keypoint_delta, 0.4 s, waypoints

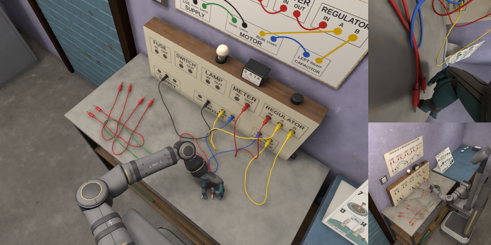R 101 926 231, -1 74 -67, 100 -1 -3, 24, tips 13 14 104, 13 65 105, 5 36 62. Base. Camera 1739, 0 86 51, 100 0 0

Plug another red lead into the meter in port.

R500500507506501500493501501t500506500i500493500m500500500 B500500500
